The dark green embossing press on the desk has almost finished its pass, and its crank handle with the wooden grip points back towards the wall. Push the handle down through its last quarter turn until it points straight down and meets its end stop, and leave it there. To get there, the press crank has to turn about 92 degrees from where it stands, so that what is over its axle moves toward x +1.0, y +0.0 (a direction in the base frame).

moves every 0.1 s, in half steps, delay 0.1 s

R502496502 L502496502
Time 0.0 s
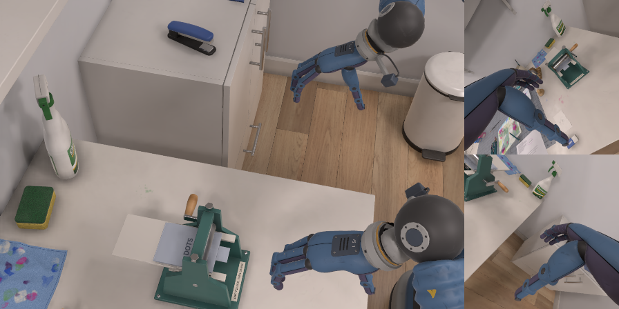C552 R558724465500600500402500521116t515473639i523611642m506611642r489611637e623698574 L542706350500600500598500479116t515527639i523389642m506389642r490388637e609716249

R497498496
R490498490
R473498475
R455498458
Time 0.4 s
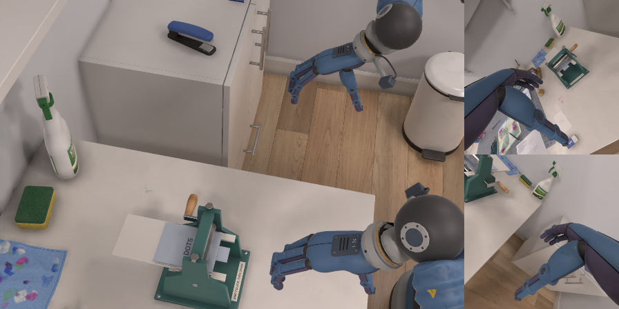C552 R553724461500600500402500521116t515473639i523611642m506611642r489611637e620698571 L542706350500600500598500479116t515527639i523389642m506389642r490388637e609716249

R440500443
R430502435e440498433
R427504433e440496426
R425504433e442504422
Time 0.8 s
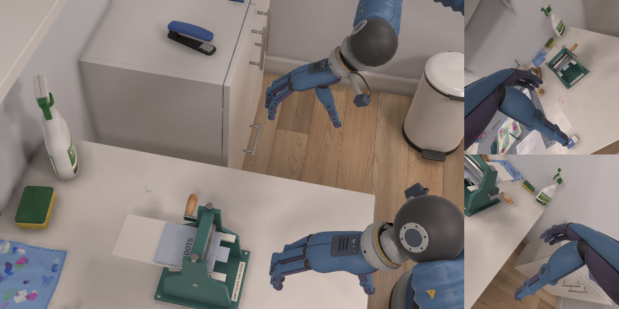C552 R540725449501600500402501521116t515473639i523611642m506611642r489612637e608697557 L541706350500600500598500479116t515527639i523389642m506389642r490388637e609716249

R425508431e446504423
R427512431498502502500
R427516433
R427520433
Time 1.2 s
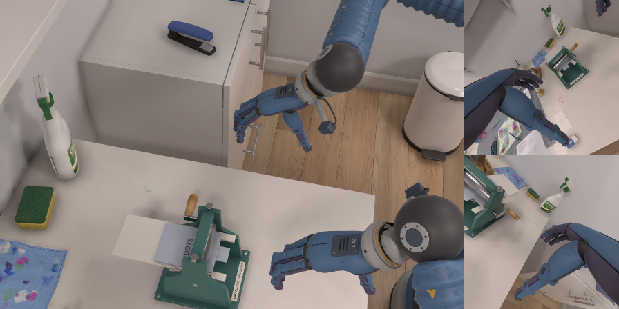C552 R521729432501600500402501522116t515473639i523611642m506611642r489612637e596698541 L542706350500600500598500479116t515527639i523389642m506389642r490388637e609716249

R428526435
R430530436e463512420
R438536443
R450536453
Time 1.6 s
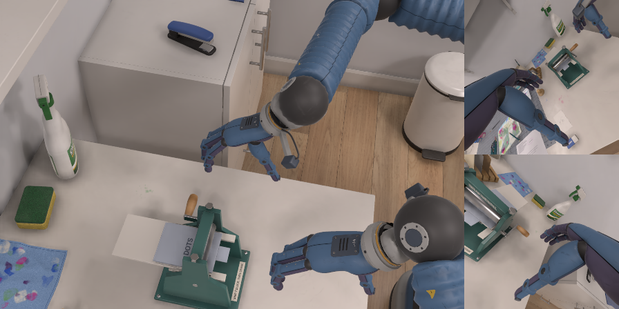C552 R507735421501600500402501522116t515473639i523611642m506611642r489612637e589700525 L542706350500600500598500479116t515527639i523389642m506389642r490388637e609716249

R465534468
R478526480
R486516491
R495506495
